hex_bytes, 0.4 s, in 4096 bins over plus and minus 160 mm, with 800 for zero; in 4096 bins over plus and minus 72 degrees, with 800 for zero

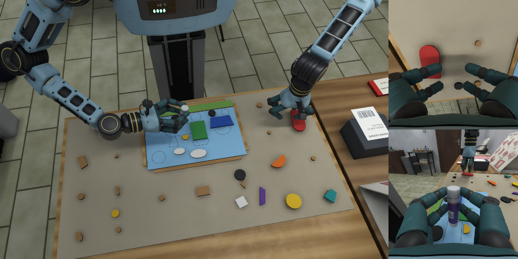R -50 703 471, 93 17 33, 33 0 -94, 16, tips 19 -16 131, 19 17 130, -19 17 131, -19 -16 130. L 288 761 497, -2 100 0, -100 -2 1, 34, tips 19 25 110, 19 -25 109, -19 -25 109, -19 25 109. Base. Camera 805, -2 86 50, 100 2 0

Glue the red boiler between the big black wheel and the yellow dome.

7FF805801800800800FCC8008008008008008008008008008008008007BD63E8948007FE818B29800800800800800800800800800800800800800800800
